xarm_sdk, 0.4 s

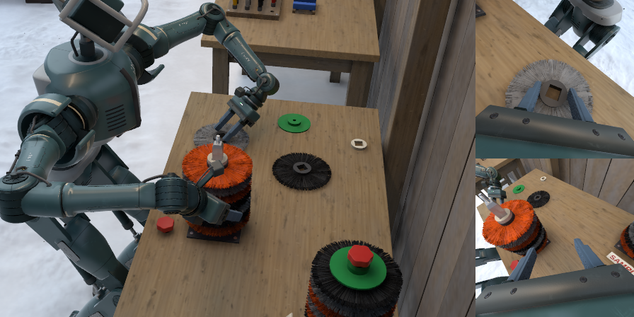R 506 -276 995, 25 70 -67, 94 -34 -1, 74. L 305 275 780, -51 -55 -66, -73 68 0, 52. Base. Camera 849 -1239 1932, -24 75 -62, 94 33 3
right.set_servo_cartesian([505.9, -275.6, 994.7, -179.4, -48.0, 69.6])
right.set_gripper_position(573)
left.set_servo_cartesian([305.5, 275.2, 779.6, 179.9, -48.5, -132.7])
left.set_gripper_position(406)
base.move(0.0, 0.0, 0.0)

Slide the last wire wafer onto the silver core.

right.set_servo_cartesian([505.9, -275.6, 994.7, -179.4, -48.0, 69.7])
left.set_servo_cartesian([308.9, 265.6, 805.7, 179.8, -48.5, -129.6])
left.set_gripper_position(327)
base.move(-0.1, -0.2, 0.0)
